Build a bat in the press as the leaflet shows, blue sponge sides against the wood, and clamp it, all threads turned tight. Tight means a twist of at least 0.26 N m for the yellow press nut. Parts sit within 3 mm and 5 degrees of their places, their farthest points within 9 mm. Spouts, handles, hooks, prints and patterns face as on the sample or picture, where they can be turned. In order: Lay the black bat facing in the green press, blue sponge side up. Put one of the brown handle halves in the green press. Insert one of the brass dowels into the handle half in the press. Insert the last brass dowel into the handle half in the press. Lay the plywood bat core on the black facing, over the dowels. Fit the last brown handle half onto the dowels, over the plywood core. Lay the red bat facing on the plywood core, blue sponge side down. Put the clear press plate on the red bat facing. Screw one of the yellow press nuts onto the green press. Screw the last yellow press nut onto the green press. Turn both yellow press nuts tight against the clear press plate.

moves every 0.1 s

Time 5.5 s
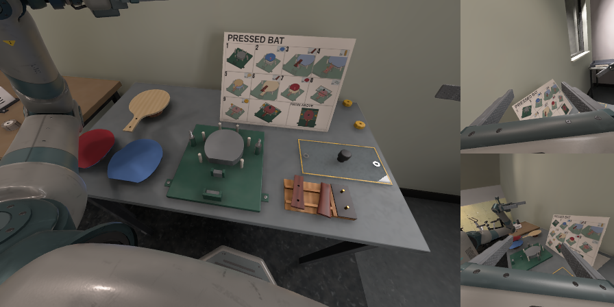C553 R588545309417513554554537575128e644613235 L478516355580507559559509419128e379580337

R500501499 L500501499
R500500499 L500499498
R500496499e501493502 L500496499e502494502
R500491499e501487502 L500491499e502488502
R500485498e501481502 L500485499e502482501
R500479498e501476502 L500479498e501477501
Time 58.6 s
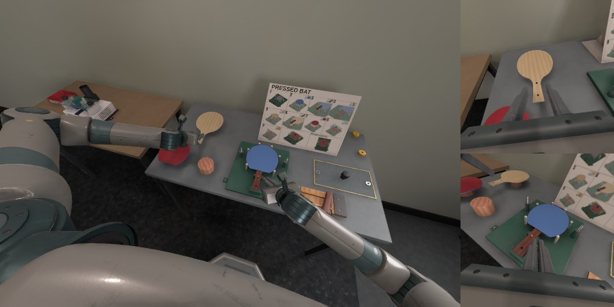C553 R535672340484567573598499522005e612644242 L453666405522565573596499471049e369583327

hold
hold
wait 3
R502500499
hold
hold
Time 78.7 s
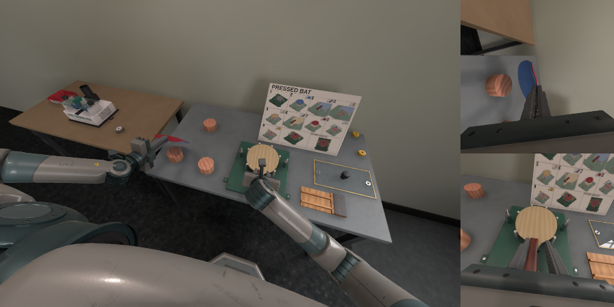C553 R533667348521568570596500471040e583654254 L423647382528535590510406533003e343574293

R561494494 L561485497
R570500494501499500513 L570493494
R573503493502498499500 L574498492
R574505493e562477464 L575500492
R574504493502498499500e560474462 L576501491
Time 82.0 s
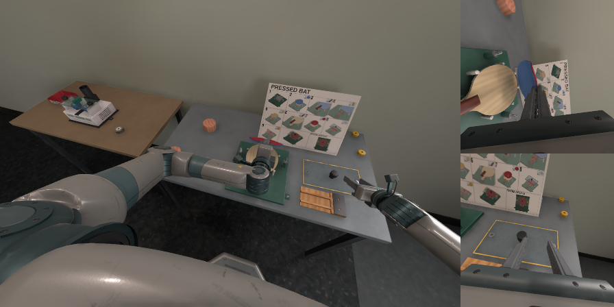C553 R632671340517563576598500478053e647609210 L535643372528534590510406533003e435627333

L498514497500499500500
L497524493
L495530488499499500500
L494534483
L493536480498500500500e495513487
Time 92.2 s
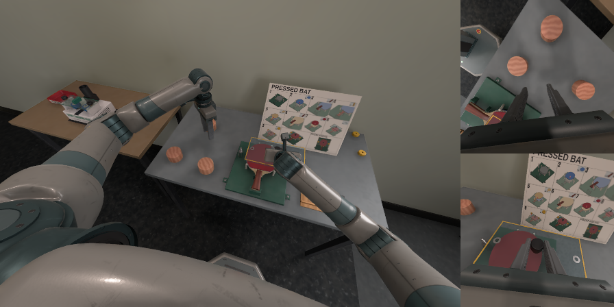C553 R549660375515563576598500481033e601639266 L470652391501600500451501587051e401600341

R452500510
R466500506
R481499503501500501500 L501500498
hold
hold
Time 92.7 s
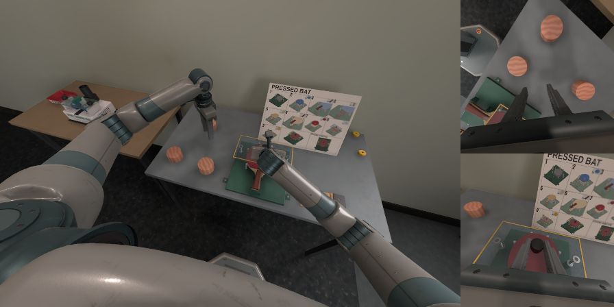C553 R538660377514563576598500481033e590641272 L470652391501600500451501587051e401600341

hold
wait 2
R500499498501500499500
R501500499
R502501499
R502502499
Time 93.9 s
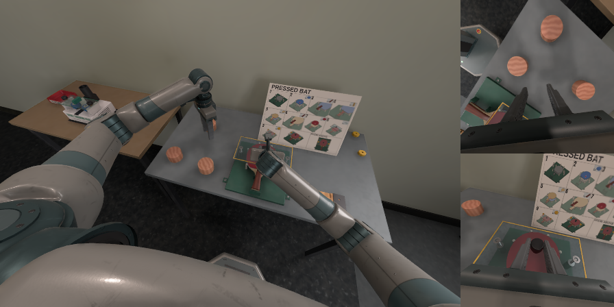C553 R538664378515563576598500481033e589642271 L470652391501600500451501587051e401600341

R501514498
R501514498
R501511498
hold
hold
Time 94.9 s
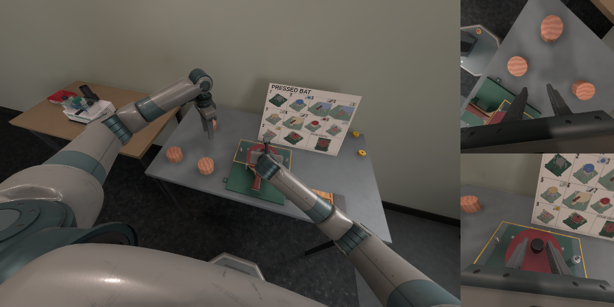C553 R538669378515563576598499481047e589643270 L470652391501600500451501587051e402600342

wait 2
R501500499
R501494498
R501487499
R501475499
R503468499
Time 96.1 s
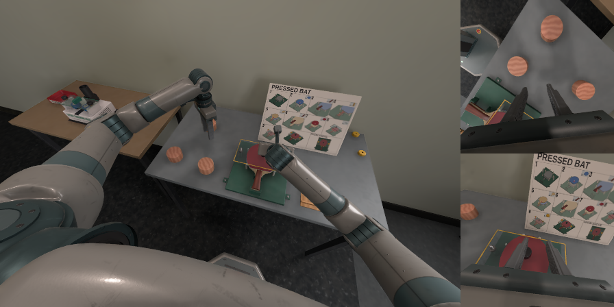C553 R548656377517566574598500478051e596638272 L470652391501600500451501587051e402600341

R573507495494507503500e538489484
R575510495494507503500e539487483
R576511495493507503500e539485483
R577511495493507503500e537484484
R577511495493507503500
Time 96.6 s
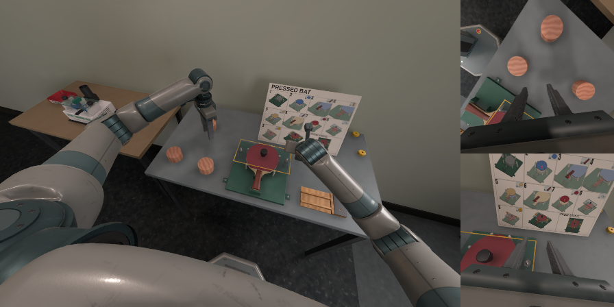C553 R576660376520573566595501469051e611634265 L470652391501600500451501587051e401600342

R577511495494507502500
R576511495494507502500
R576510495494507502500
R575510495493507503500e525481491
R576510495493507503500e522482492
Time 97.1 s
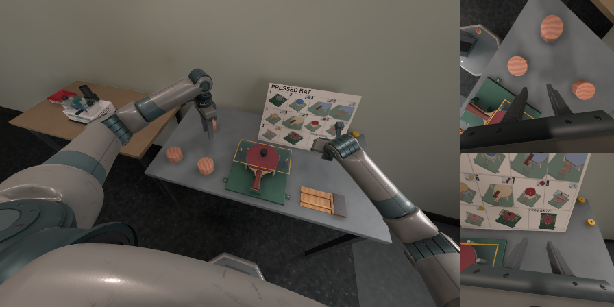C553 R606664375523579557592501460051e623627259 L470652391501600500451501587051e401600342

R575511494493507503500
R575511494494507502500
R575511494494507502500
R575510495494507502500
R575510495493507503500
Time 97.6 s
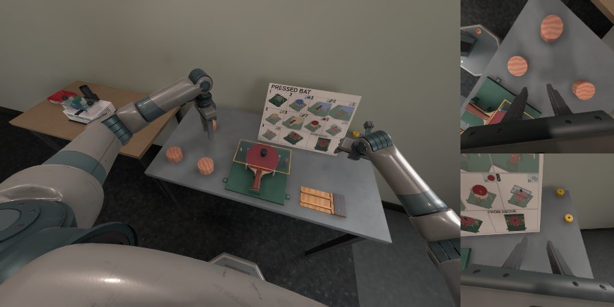C553 R636668373525585547588501452051e631620257 L470652391501600500451501587051e401600342

R570509495494507503500
R564508495494506502500
R549506496496505501500
R534504497497503501500
R519503498
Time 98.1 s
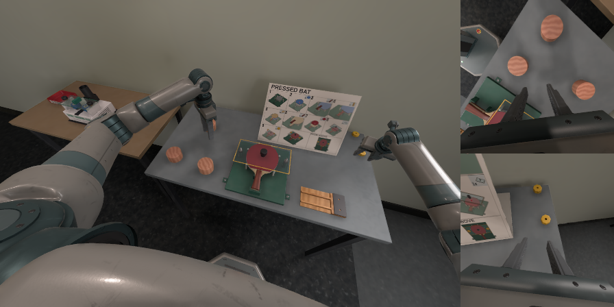C553 R659671371525589539584500445051e634613260 L470652391501600500451501587051e401600341

hold
R503500499
hold
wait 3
L499501499
L498501498 B502500500
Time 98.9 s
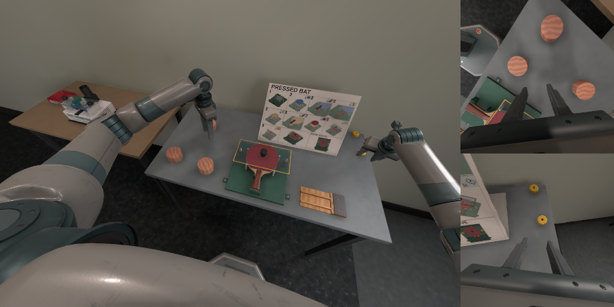C553 R662672371525589538583500445051e634612260 L470652391501600500451501587051e401600341

L497501496 B503499500
L497501495 B505499500
L497501494 B505498500
L496500492 B507498500
L494500490 B508498500
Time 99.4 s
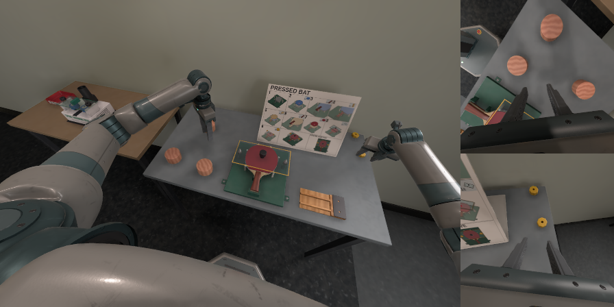C553 R662672371525589538583500445051e634612260 L468652389501600500451501587051e399600340

L493500489 B509498500
L492501489 B510498500
L492501487 B511497500
L492500486 B512497500
L492501485 B512497500
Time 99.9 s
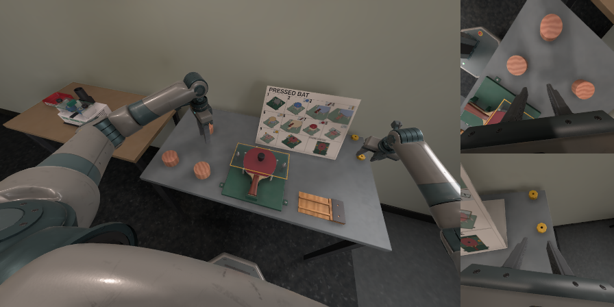C553 R662672371525589538583500445051e634612260 L466652385501600500451500587051e395600338

L491500484 B513497500
L490500483 B515496500
R499500499 L489500482 B516496500
L489501482 B516496500
L488502481 B516496500
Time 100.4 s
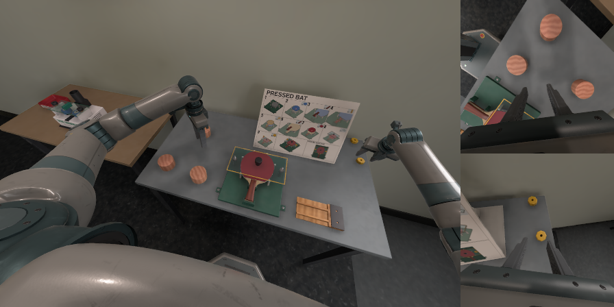C553 R661672372525589538583500445051e633612261 L462652379501600500451500587051e389601335

L487501480 B516495500
L486501480 B517495500
L487502480 B517495500
L487502480 B518495500
L486502480 B518495500
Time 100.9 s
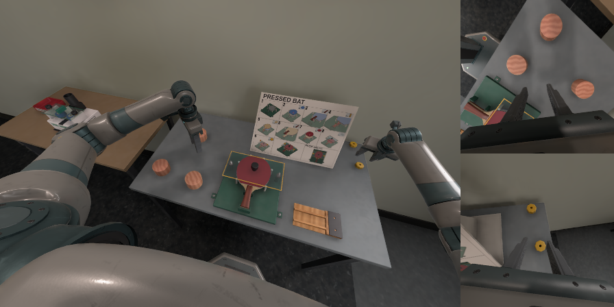C553 R661672372525589538583500445051e632613261 L457652372501600500451500587051e381601331

L486501479 B518495500
L486501479 B517496500
L487501479 B517496500
L486501480 B517496500
L487501480 B517496500
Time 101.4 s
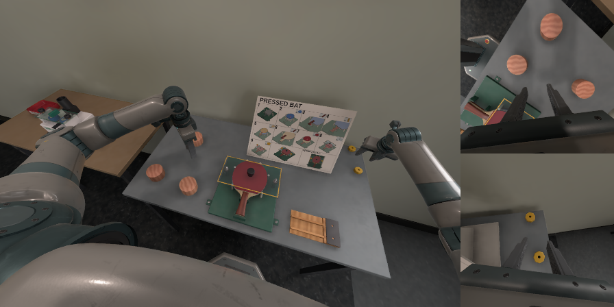C553 R660672372525589538583500445051e632613262 L451653364501600500451500587051e375600327

L488501481 B516497500
L488501481 B516498500
L488501481 B515498501
L489500482 B515497501
L490500482 B514497501
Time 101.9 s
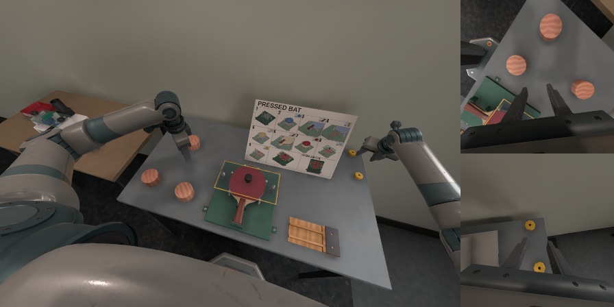C553 R661672371525589538583500445051e633613260 L448653356501600500451500587051e370599322

L491500483 B513497500
L491501485 B512497500
L491502488 B511497500
L491501489 B510498500
L493501489 B509498500
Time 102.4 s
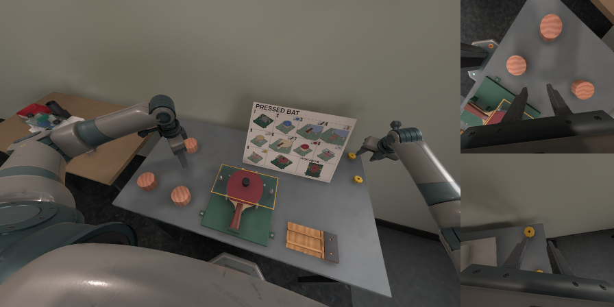C553 R661672372525589538583500445051e633613261 L445652351501600500451500587051e366597319

L494500489 B508498500
L494501490 B506498500
L495501492 B505499500
L495501494 B504499500
L496501495 B503499500
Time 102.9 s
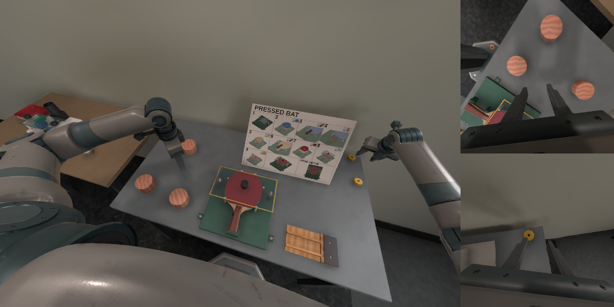C553 R662672372525589538583500445051e634612261 L443652348501600500451500587051e364596317

hold
hold
hold
hold
hold
R498505504
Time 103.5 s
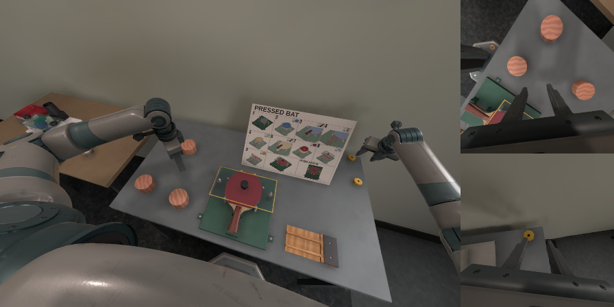C553 R662672372525589538583500445051e634612261 L443652348501600500451501587051e364596317

R496512510
R492523520
R491532527
R493536528
R498534523
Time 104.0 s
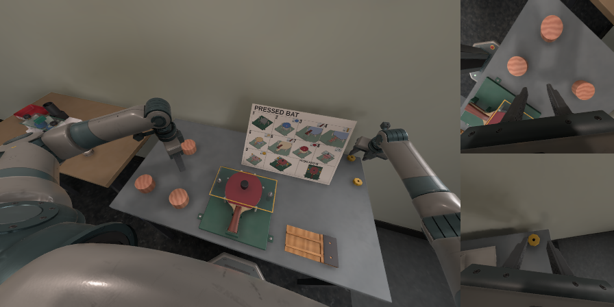C553 R660680379525589538583500445051e627614270 L443652348501600500451501587051e364596317

R502528516
R504523510
R504514505
R502508502
hold
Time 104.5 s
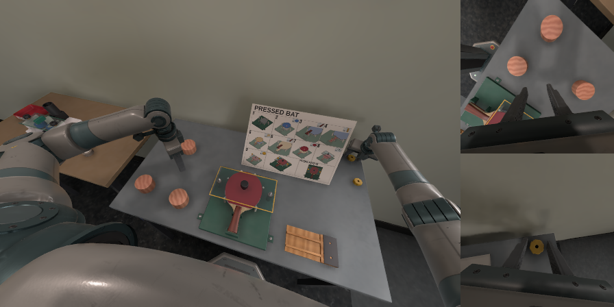C553 R661689384525589538583500445051e621614277 L443652347501600500451501587051e364596317

hold
hold
R499500499500500500460
R499500499500500500460
R499500499500500500460
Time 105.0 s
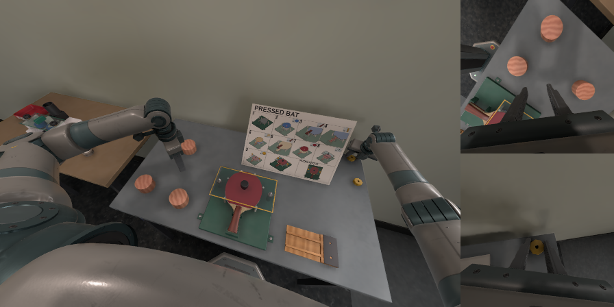C553 R661689384525589538583500445035e621614277 L443652347501600500451501587051e364596317

R500500499500500500490
R500500499500500500490
R500500499500500500490
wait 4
R499500499
hold
hold
R501494498
R503486495
R505474490
R505465483
R500463469500498500500
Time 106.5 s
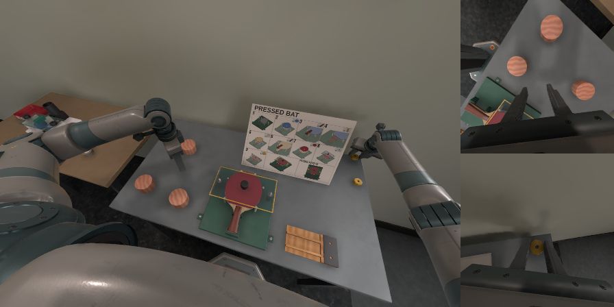C553 R662683382526589538583499445035e625613273 L443652347501600500451501587051e364596317

R493465456500497501500
R483473443500496501500
R476480434500495501500
R471485430500495501500
R468487428499494500500e526498432
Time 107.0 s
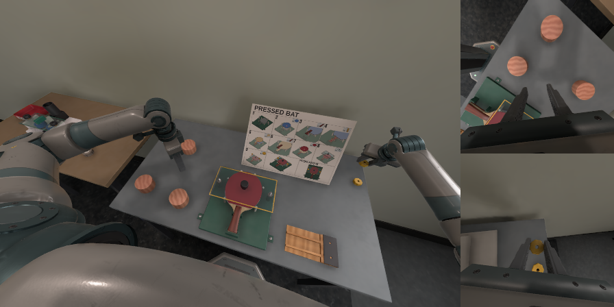C553 R656672361524589540586500449035e639614249 L443652347501600500451501587051e364596317

R465488430499494501500
R460489432499493500500
R455489436499492501500
R448490440499491501500
R442490447499490501500
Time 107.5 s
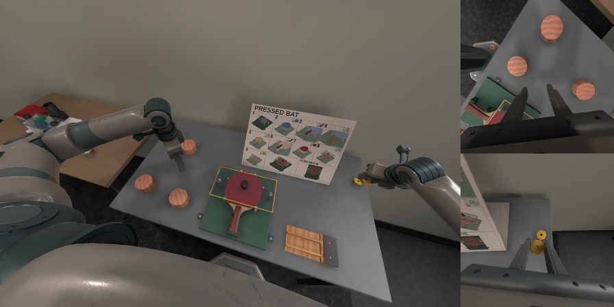C553 R641667336520589542590500457035e647610225 L443652348501600500451501587051e364596317

R436491454499489501500
R430492463500488501500
R426493471500487500500e495509496
R423494480500486500500e489518509
R421495488499486500500e484526520
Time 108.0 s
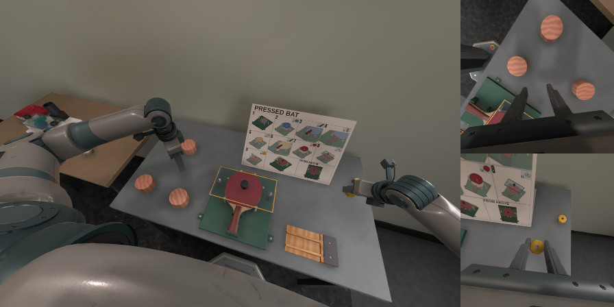C553 R614663322513589544596499472035e647611218 L443652348501600500451501587051e364596318

R420496495499486501500e479530531
R420496501500486501500e475532539
R420497504500486501500e471533544
R420496506500486500500e467532548
R420496507500486500500e463531551
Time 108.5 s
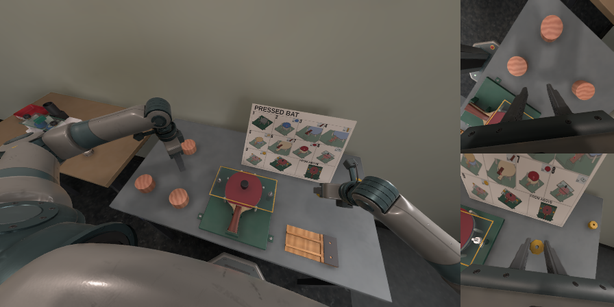C553 R583661322504589545600500490035e637623232 L443652348501600500451501587051e364596317

R420496507500486500500e459529552
R420497507500486500500e456527552
R421497507500486501500e453524552
R421497506500486501500e451520551
R421497506500486501500e449517550
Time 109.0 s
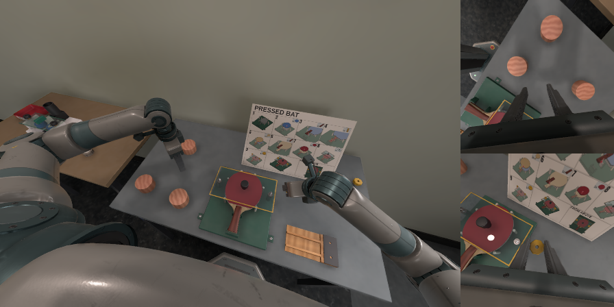C553 R552660325496589545600500509035e620634251 L443653348501600500451501587051e364596317

R420496506500486500500e446514550
R420497506500486500500e444511548
R421497506500485500500e443508545
R421500506500485501500e443506541
R422503507500485501500e445504537
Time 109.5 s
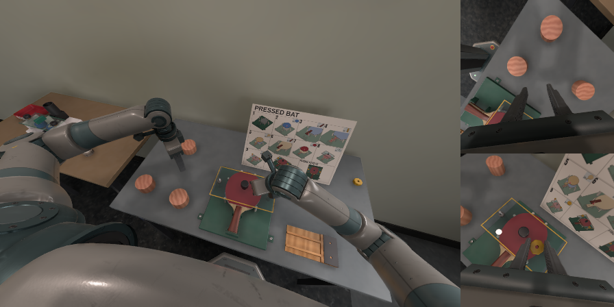C553 R521659328488589543596500529035e598639269 L443653348501600500451501587051e364596317

R423508507501485501500e446502532
R428512506501486501500e451501526
R435513505501487501500e457500521
R450512504500489501500e467499515
R465509502500492501500
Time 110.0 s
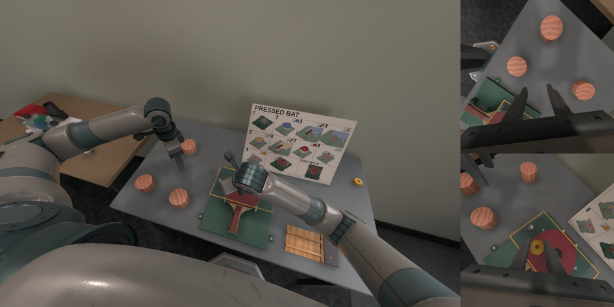C553 R494663331480589540589500546035e580640279 L443652348501600500451501587051e365596317

R481506501
hold
hold
hold
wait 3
R502500498
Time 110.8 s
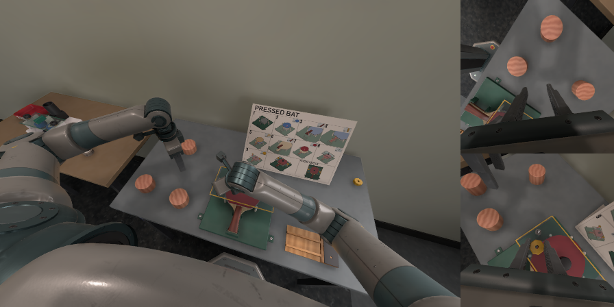C553 R489664331477589539587500549035e577641280 L443653348501600500451501587051e364596317

hold
hold
R501500499500500499500
hold
hold
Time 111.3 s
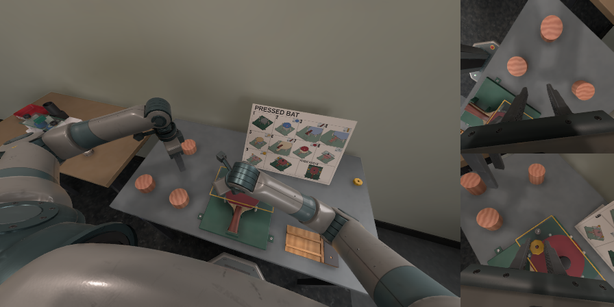C553 R489664331478589539587500549035e577640280 L443653348501600500451501587051e364596317

R501501499
R499501502
R496501507
R490502517
R484503527
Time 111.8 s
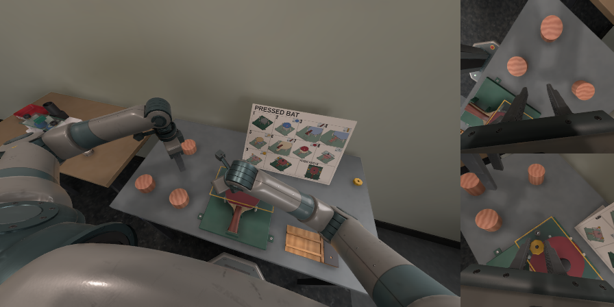C553 R488664333478589539587500549035e576640282 L443653348501600500451501587051e364596317

R483505531501500501500
R486508526
R491508517
hold
hold
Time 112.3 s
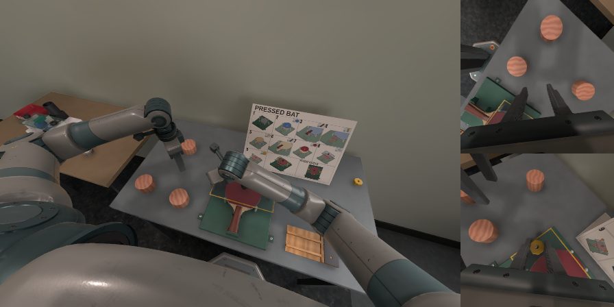C553 R483667343478589540587500549035e571637285 L443653348501600500451501587051e365596317

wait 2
R500501499
R500502499
R500503499
R500505499
R500507499e497502498
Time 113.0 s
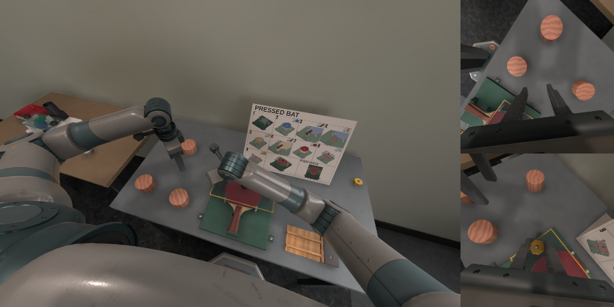C553 R482668343477589540587500549035e571638285 L443653348501600500451501587051e364596317

R501509499e497502497
R501510498e498503497
R501509498500500500500e499502498
R501507498
R500504499
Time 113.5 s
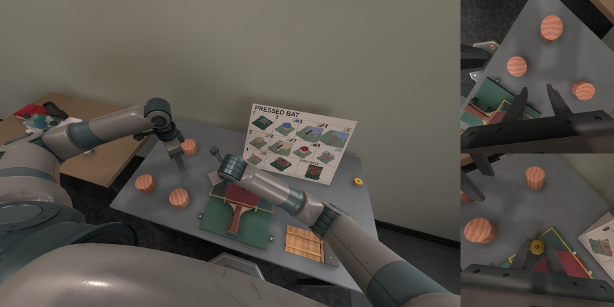C553 R482671343478589540587500549035e571639284 L443653348501600500451501587051e365596317

hold
hold
R500503499499500500514
hold
hold
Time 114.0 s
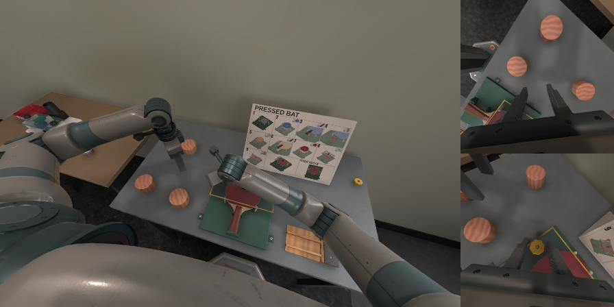C553 R482671343478589539587500549049e571639284 L443653348501600500451501587051e365596317

hold
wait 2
R501499499
R501494499
R501487499
R501476499
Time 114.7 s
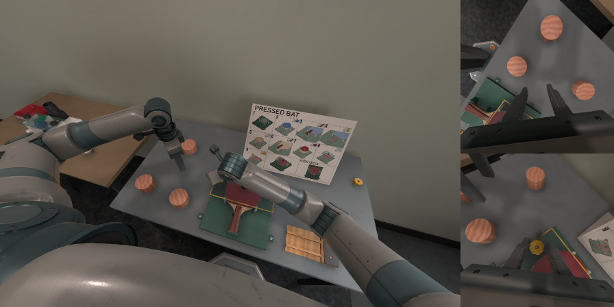C553 R482669343478589539587500549049e571639284 L443652348501600500451501587051e364596317

R503468498
R511467498499502500500 L505501498500498500500
R523473498499505500500e508492507 L511502497500496500500
R541483498497509500500e520497498 L523504495500492500500
R557493497495512501503e531501490 L535506493500488500500
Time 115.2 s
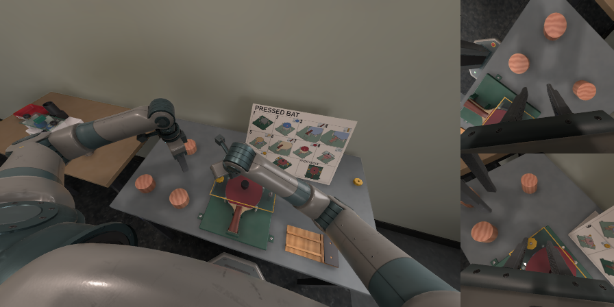C553 R490658343480590539590501544050e573635288 L447653347501600500447501585051e367598319

R569500497494515501500e541501484 L549508491500484500500e541522526
R575506496493516501500e552495484 L559510490500480501500e549515534
R578507496494517500500e558488485 L565511489500477501500e555509539
R579508496493517500500e558487483 L566512489501476501500e557503539
R579508496493517500500e554490479 L561511489501478500500e555505533
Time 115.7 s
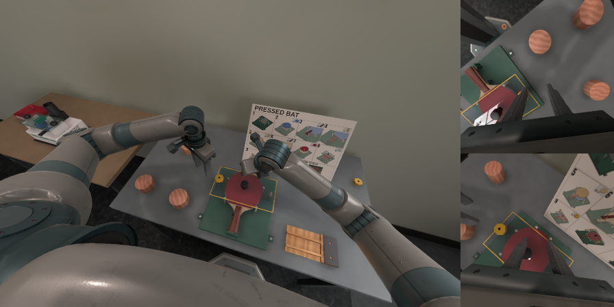C553 R519660342487593534597505523052e592634281 L470657343500600500426500567051e385604330

R578508495493517501500e549493474 L553509490500481500500e548503527
R578508495493516501500e546493472 L539506492500486500500e537500520
R578508495494517500500 L527504495500487500500e525497515
R578508496493517500500 L514503497500474499500e514501506
R577509496493517500500 L507502498500457499500e506496505
